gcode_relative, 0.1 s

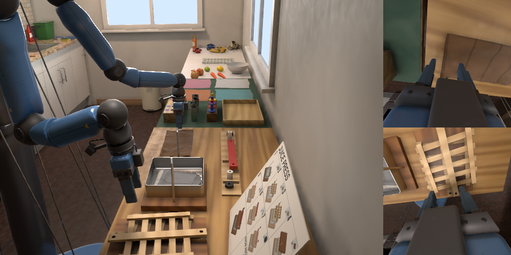R 413 -357 192, 14 0 -99, 0 -100 0, 59. L 485 459 44, 0 -5 -100, -1 -100 5, 55. Base. Camera 602 -1129 709, -3 92 -40, 100 2 -3

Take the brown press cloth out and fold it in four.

T2 G91 G1 X0.1 Y-0.5 Z-6.4
